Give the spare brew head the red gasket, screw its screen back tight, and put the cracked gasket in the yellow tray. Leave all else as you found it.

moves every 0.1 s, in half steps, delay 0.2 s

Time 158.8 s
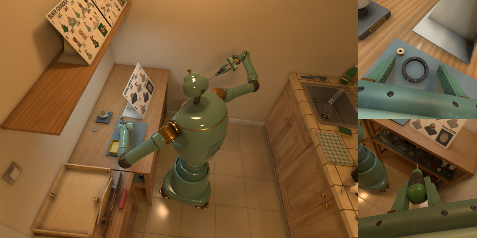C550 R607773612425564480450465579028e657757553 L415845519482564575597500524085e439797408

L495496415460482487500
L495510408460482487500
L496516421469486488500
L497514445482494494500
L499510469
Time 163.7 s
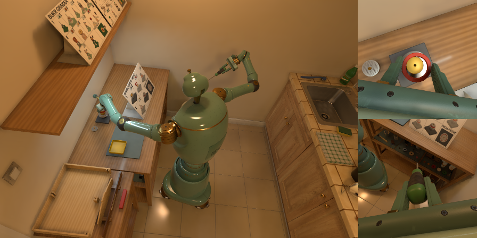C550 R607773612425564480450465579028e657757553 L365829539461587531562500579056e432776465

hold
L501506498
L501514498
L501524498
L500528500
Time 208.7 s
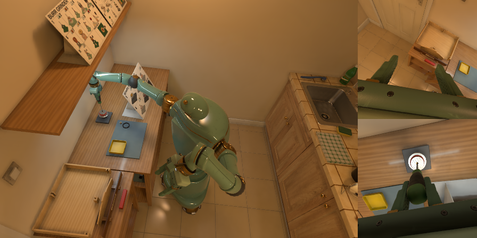C550 R367795537499600501514499599028e439753541 L494696332435574485477500597076e573713341

R500506500498622499500
R500506500497622498500
R500506500498624499500
R500506500498624499500
R500506500498622499500
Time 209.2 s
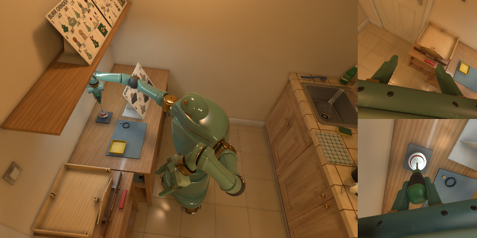C550 R367796537500600501595500533028e439753541 L494696332435574485477500597076e573713341

R500506500497622501500
R500506500497622501500
R499506502497622501500
R497506501498622499500e498498499
R497506501498622499500
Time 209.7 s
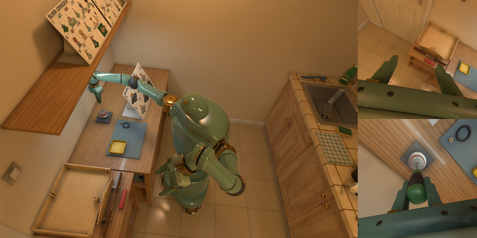C550 R367796537499600501572501430028e439754541 L494696332435574485477500597076e573713341

R499506502498624499500
R499504502497616501500
R499494502497574501500
R499486502500520500500
R500486500500456500500
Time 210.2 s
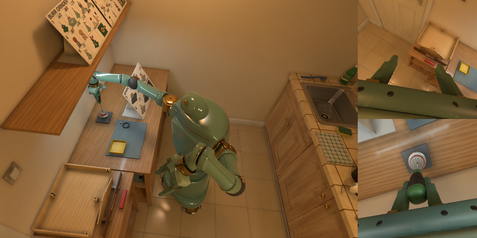C550 R367795537500600500472500404028e438754540 L494696332435574484477500597076e573713341

R503492499500408500500
R503496499500384500500
R501498498502380501500
R501498498502380501500
R502498501500380500500
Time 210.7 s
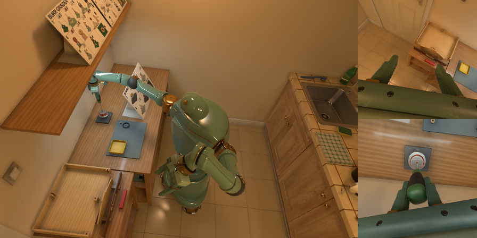C550 R367794537500600500546500411028e438753540 L494696332435574484477500597076e573713341

R502498501500380500500
R502500501500378500500
R502500501500378500500
R502498501500380500500
R502498501501380503500
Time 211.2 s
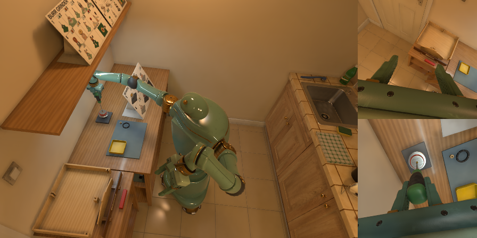C550 R367794537500600500599500490028e438753540 L494696332435574484477500597076e573713341

R502498501501380503500
R502498501500380500500
R500498500500378500500
R500498500500378500500e502492501
R502498501500380500500
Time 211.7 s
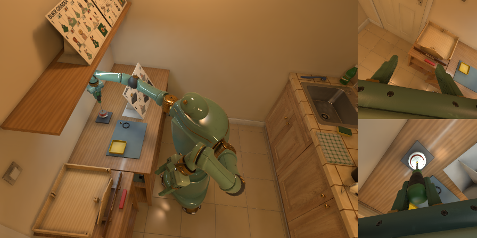C550 R367794538500600500554500584028e439753541 L494696332435574484477500597076e573713341

R502498501500380500500
R502500501500378500500
R500500500499378502500
R499498502499380502500
R499498502500380500500
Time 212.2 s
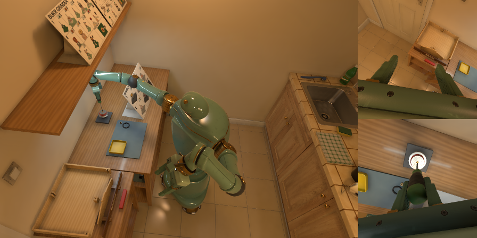C550 R367794538500600500449500586028e439751540 L494696332435574484477500597076e573713341

R500498500502388501500
R501498498502428501500
R502498501500472500500
hold
hold
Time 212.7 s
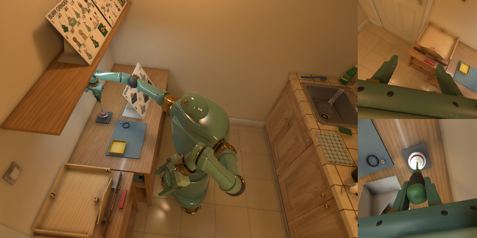C550 R367794538500600500401500517028e439751540 L494696332435574484477500597076e573713341

R501510498
R501522498500506500500
R500518500500546500500
R502510501498590499500
R501510503498612499500
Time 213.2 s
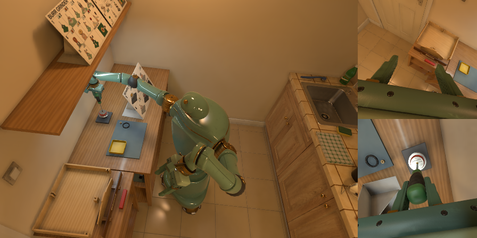C550 R367796537500600500402500522028e439752541 L494696332435574485477500597076e573713341

R502510501498618499500
R502510501498618499500
R502510501498618499500
R501510503497618498500
R502510501497618498500
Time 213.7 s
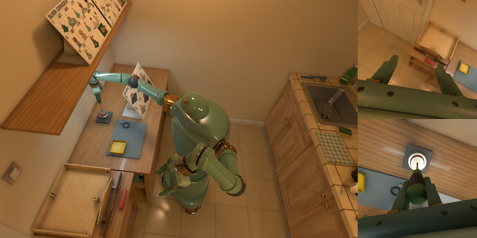C550 R367796537499600501466499594028e439753541 L494696332435574485477500597076e573713341

R500510500497618498500
R500510500497620498500
R500510500497620498500
R501510498498618499500
R501510498497616498500
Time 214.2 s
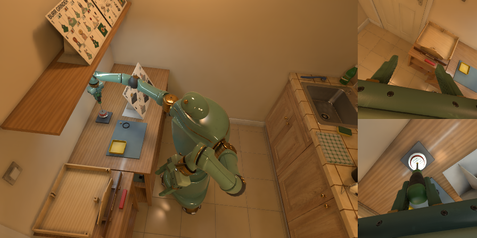C550 R367796537499600501566500575028e439753541 L494696332435574485477500597076e573713341

R500510500497618498500
R498510499497618498500
R498510499496618499500
R500510500496618499500
R499510502496610499500
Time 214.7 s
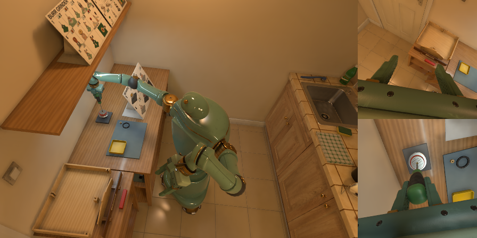C550 R367796537500600501598501480028e439754541 L494696332435574485477500597076e573713341

R497508501497572498500
R498508499498530499500
hold
hold
R499508502498536499500
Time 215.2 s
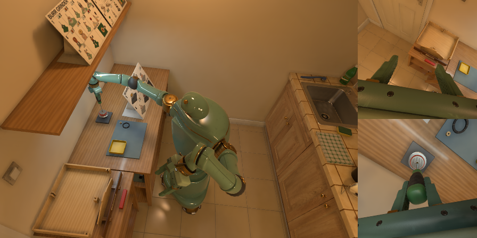C550 R367796537500600501567501426028e438754540 L494696332435574485477500597076e573713341

R499508502497572498500
R499508502498588499500
R500508500498584499500
R500508500498554499500
R500508500498524499500
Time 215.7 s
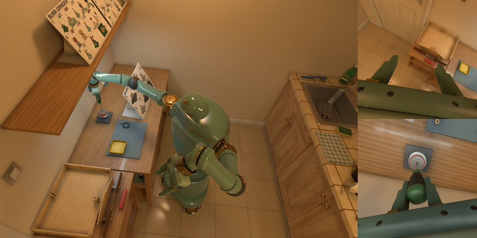C550 R367796537500600501527501404028e438755540 L494696332435574484477500597076e573713341

hold
hold
R499506502498494499500 L497514501500500500509
R499502502498486499500 L497534501
R500494500498488499500 L497564498502502497500
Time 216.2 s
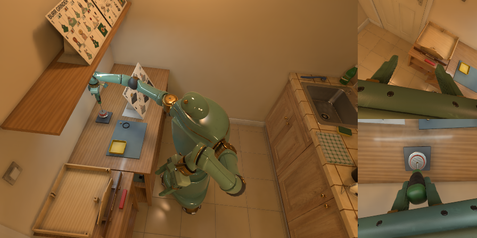C550 R367796537500600501512501401028e438755540 L494696332435574484477500597076e573713341

R502484497497494501500 L498590496502502494500
R515466486492490502500 L499610494501502496500
R529454472483482503500 L501616496501502496500
R548450451469468506500 L501618496502504494500
R566450432458456508500 L498618496502504494500
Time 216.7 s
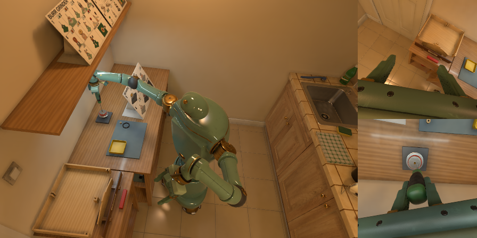C550 R369791535499600496523496403028e439754541 L493718331437576485478500597085e577725333

R582450420451448508500 L498620496502502494500
R588448415447444507500 L499618497502502494500
R589448413446444509500 L499612497
R589446416446444509500 L498602496502502497500
R588448422448446508500e526510523 L499576497502502497500
